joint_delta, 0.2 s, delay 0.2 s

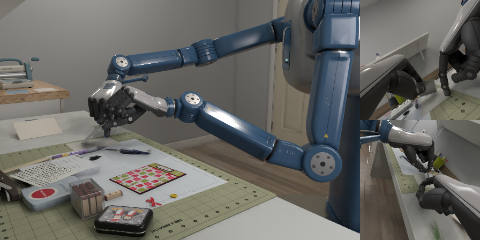R joints 73 -6 -80 42 108 -54 -57, 814 283 0, 0 16 -99, 0 99 16, 0, tips 47 110 134, 41 157 172, 7 57 91, -14 53 83, -31 53 77. L joints 1 13 1 116 -45 -38 51, 773 434 71, 74 38 -56, -50 -25 -83, 0, tips 22 -56 176, 23 -75 178, 9 -62 97, -14 -58 86, -30 -57 78. Torso joints 255. Camera 382 1313 284, 17 -96 -22, -99 -17 -1

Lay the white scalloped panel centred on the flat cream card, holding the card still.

R501497498495498499500500t500500500i500497501m500500500r501500500l500500500 L493493502488469520529500t500497499i500502499m500500501r500500500l500500500
